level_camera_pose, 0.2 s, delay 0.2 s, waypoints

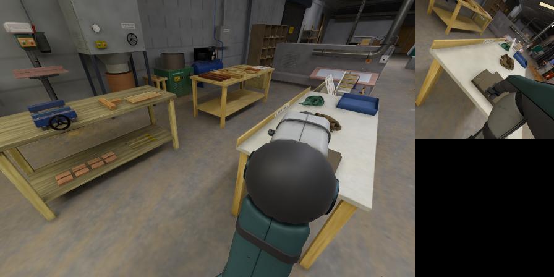R 336 436 539, -1 100 0, 55 0 83, 96, tips 15 -12 123, 21 106 124, 4 106 125. Base. Head -35 33. Camera 637, 0 54 84, 100 0 0
R584609385499600500555500583096t500500500i500500500m500500500 B500500500 E500500

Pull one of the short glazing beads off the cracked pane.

B500500458
